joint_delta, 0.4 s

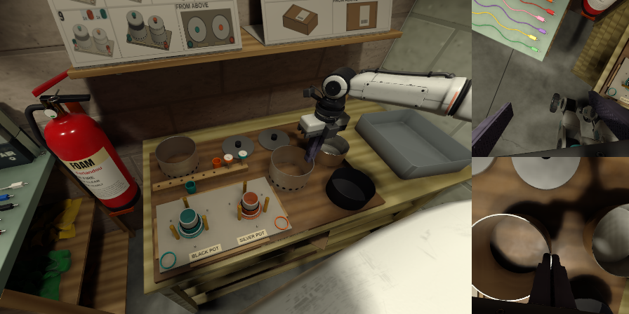R joints 82 74 -95 94 87 -78 29, 435 -452 843, 0 0 -100, -16 -99 0, 2. L joints 146 68 -112 106 -61 114 -115, 350 360 1158, 0 0 -100, 42 -91 0, 128. Torso joints 356. Base. Head -26 47. Camera 141 -35 1324, 61 -30 -73, -44 -90 0

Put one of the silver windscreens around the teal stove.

R518505516508506467501501 B500500500
